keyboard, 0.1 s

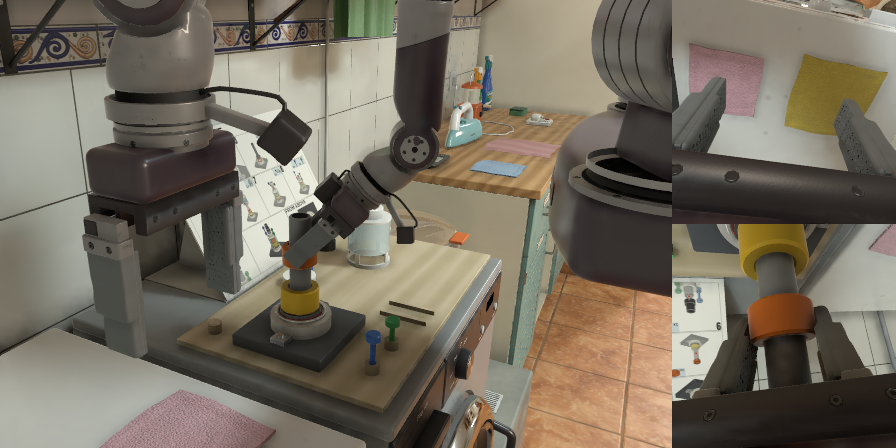R -49 332 788, -70 71 6, -8 0 -100, 50. L -113 208 387, 0 100 0, -46 0 -89, 94. Base. Camera 1339, 1 35 94, 100 -2 0

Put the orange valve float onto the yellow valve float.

R> f9 x10
